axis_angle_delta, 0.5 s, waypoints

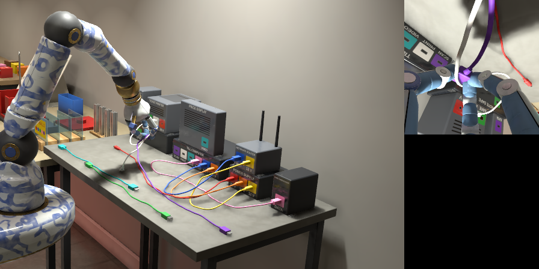R 543 123 112, 45 17 -87, -34 94 1, 7, tips 0 -26 145, 2 1 145, -7 1 147. Base. Camera -424 -1419 653, 59 75 -28, 80 -60 6

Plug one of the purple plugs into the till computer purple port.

position: 6.8 0.2 -5.2; rotation: 0.05 -0.04 -1.00 16.2; gripper: 4.9; thumb: 0.0 3.6 -2.2; index: -3.9 -2.3 -5.0; middle: 4.5 -2.3 -5.6
base: 0.0 0.0 0.0
